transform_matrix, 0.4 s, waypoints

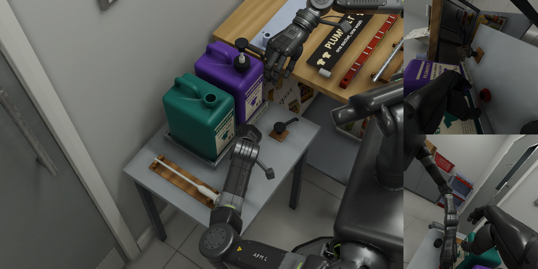R 372 -291 363, 10 46 -88, 34 82 46, 50, tips 15 15 124, 24 79 126, 6 79 125, -9 41 66, -22 40 59. L 463 -232 51, 49 -11 -86, 22 98 0, 36, tips 15 -11 125, 15 -79 126, 6 -44 74, -10 -40 66, -21 -39 60. Base. Camera 127 541 1397, 29 -47 -83, -91 -41 -8
right matrix: -0.936 0.337 0.104 0.372 0.346 0.820 0.456 -0.291 0.068 0.463 -0.884 0.363; gripper: 0.050; thumb: 0.015 0.015 0.124; index: 0.024 0.079 0.126; middle: 0.006 0.079 0.125; ring: -0.009 0.041 0.066; little: -0.022 0.040 0.059
left matrix: -0.843 0.218 0.492 0.463 0.188 0.976 -0.111 -0.232 -0.505 -0.001 -0.863 0.051; gripper: 0.036; thumb: 0.015 -0.011 0.125; index: 0.015 -0.079 0.126; middle: 0.006 -0.044 0.074; ring: -0.010 -0.040 0.066; little: -0.021 -0.039 0.060
base: 0.000 0.000 0.000

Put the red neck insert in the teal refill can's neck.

right matrix: -0.936 0.337 0.104 0.372 0.346 0.820 0.456 -0.292 0.068 0.463 -0.884 0.363; thumb: 0.015 0.014 0.124; middle: 0.006 0.080 0.125; little: -0.021 0.040 0.059
left matrix: -0.844 0.219 0.490 0.463 0.190 0.976 -0.109 -0.232 -0.502 0.001 -0.865 0.022; gripper: 0.026; thumb: 0.016 -0.019 0.124; index: 0.016 -0.071 0.125; middle: 0.006 -0.044 0.073; ring: -0.010 -0.041 0.064; little: -0.022 -0.039 0.059
